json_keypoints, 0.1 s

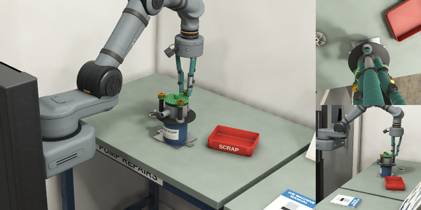R 640 12 179, 0 0 -100, 56 -83 0, 23. Base. Camera -686 -1116 912, 66 63 -42, 70 -72 2
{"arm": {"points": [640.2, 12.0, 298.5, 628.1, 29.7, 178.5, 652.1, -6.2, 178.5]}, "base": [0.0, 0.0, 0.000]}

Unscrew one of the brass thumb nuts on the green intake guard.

{"arm": {"points": [640.3, 11.3, 298.5, 624.0, 19.4, 178.7, 654.2, 4.3, 178.3]}, "base": [0.0, -0.3, 0.000]}
